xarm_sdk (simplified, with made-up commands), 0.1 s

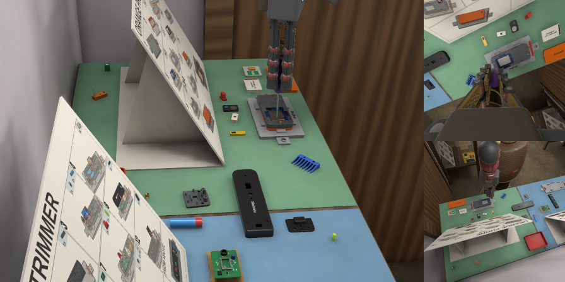R 376 -339 923, -1 0 -100, -56 -83 0, 14. Base. Camera 839 571 1418, -29 -80 -53, -94 33 2
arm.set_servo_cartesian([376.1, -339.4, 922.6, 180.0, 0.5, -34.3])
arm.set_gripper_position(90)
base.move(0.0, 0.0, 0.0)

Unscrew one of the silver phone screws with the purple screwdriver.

arm.set_servo_cartesian([377.6, -338.3, 922.4, 180.0, 0.5, -66.4])
arm.set_gripper_position(33)
